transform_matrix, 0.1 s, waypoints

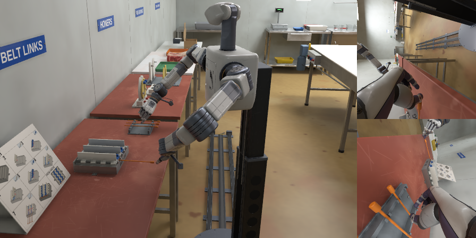R 417 -451 66, 53 -17 -83, 31 95 0, 7, tips 15 31 124, 15 63 125, 6 43 74, -10 40 66, -21 40 59. L 390 55 46, 47 -49 -73, 72 69 0, 4, tips 15 -33 124, 15 -61 125, 6 -43 74, -10 -40 66, -21 -39 59. Base. Camera 610 1558 848, -19 -91 -36, -98 20 0
right matrix: -0.789 0.307 0.531 0.417 0.254 0.952 -0.173 -0.451 -0.559 -0.001 -0.829 0.066; gripper: 0.007; thumb: 0.015 0.031 0.124; index: 0.015 0.063 0.125; middle: 0.006 0.043 0.074; ring: -0.010 0.040 0.066; little: -0.021 0.040 0.059
left matrix: -0.509 0.719 0.473 0.390 0.524 0.695 -0.493 0.055 -0.683 -0.003 -0.731 0.046; gripper: 0.004; thumb: 0.015 -0.033 0.124; index: 0.015 -0.061 0.125; middle: 0.006 -0.043 0.074; ring: -0.010 -0.040 0.066; little: -0.021 -0.039 0.059
base: 0.000 0.000 0.000

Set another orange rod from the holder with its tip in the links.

right matrix: -0.789 0.307 0.532 0.418 0.254 0.952 -0.173 -0.450 -0.559 -0.001 -0.829 0.066; gripper: 0.008; index: 0.016 0.063 0.125; little: -0.022 0.040 0.059
left matrix: -0.513 0.713 0.478 0.417 0.519 0.701 -0.489 0.046 -0.684 -0.003 -0.730 0.046; gripper: 0.005; index: 0.016 -0.061 0.125; little: -0.021 -0.040 0.059
